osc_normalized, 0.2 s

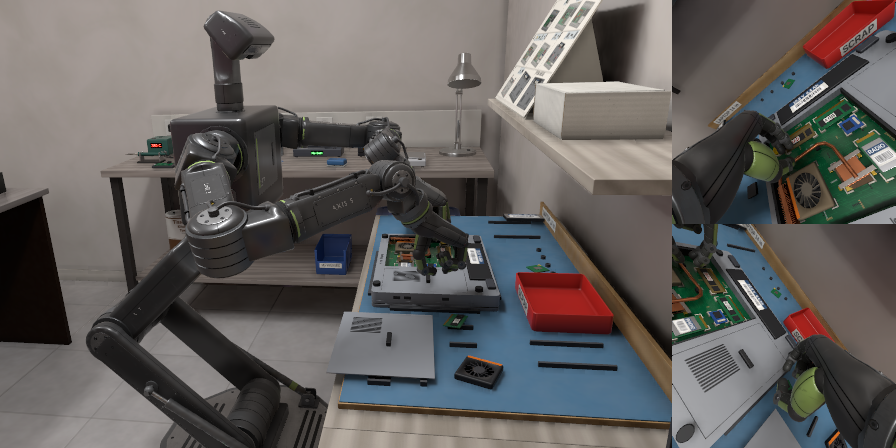R 501 -284 78, -1 0 -100, 90 44 -1, 3, tips 17 34 106, 18 60 108, 6 43 75, -10 40 66, -22 39 60. L 483 -18 70, 3 1 -100, -100 -2 -3, 10, tips 15 -34 124, 23 -59 125, 6 -59 125, -10 -40 66, -21 -39 60. Base. Camera 475 -1228 485, -16 94 -31, 99 16 -3

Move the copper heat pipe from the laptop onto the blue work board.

[0.000, 0.000, 0.000, 0.000, 0.000, 0.000, 0.93, 0.000, 0.000, 0.000, 0.000, 0.000, 0.000, 0.000, 0.000, 0.000, 0.000, 0.000, 0.000, 0.000, 0.000, 0.000, -0.012, 0.000, -0.056, 0.000, 0.015, 0.042, 0.79, 0.000, 0.000, 0.000, 0.000, 0.000, 0.000, 0.000, 0.000, 0.000, 0.000, 0.000, 0.000, 0.000, 0.000, 0.000, 0.000, 0.000, 0.000]
